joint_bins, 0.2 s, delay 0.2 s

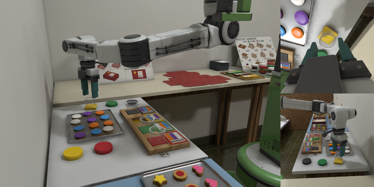R joints -20 80 86 77 -79 -92 -95, 848 -197 73, 0 0 -100, 63 -78 0, 59. Torso joints 335. Base. Camera 811 800 372, -19 -94 -30, -98 20 -1

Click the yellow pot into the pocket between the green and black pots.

128 126 134 125 128 134 129 159 128 128 128 128
